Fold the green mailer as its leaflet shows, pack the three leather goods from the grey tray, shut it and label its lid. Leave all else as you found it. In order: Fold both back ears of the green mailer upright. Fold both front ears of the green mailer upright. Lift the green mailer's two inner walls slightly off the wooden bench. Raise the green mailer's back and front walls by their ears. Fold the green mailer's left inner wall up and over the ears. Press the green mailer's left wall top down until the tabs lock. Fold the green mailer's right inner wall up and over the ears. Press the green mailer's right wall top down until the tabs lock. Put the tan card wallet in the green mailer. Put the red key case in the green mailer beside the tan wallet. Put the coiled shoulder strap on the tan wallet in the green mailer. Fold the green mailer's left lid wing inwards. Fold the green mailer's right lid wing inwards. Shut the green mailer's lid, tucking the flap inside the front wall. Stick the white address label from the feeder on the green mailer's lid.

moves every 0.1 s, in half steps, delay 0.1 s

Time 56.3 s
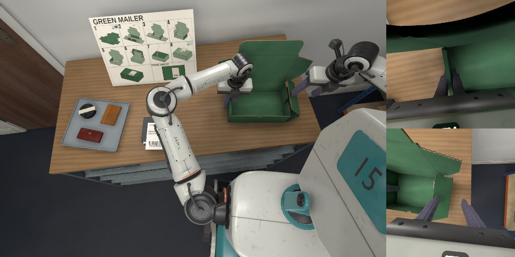C568 R597676353493598518600508496070e660633300 L527703356494600495600506497012e468627319

R465520501500500492500
R471526501500500492500
R480532500500500490500
R490534500500500490496
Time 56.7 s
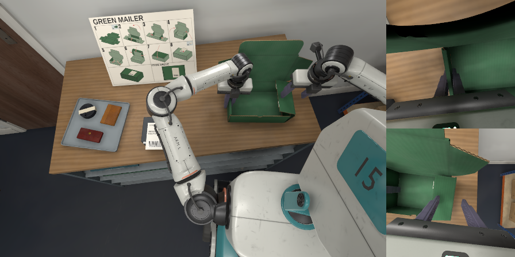C568 R589680354500599517600501496070e651632304 L527703356494600495600505497012e468627319

R494534501
R494532501499498496486
R492530500499498496500
R490532500501500494486
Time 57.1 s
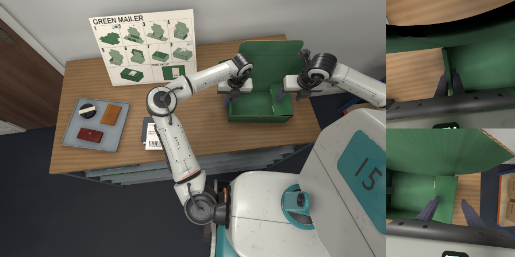C568 R587688354506598517600495496056e647635307 L527703356494600495600506497012e468627319

R492538500501500494500
R496546501499500496493
R502544500499500496500
R506540499499500496488
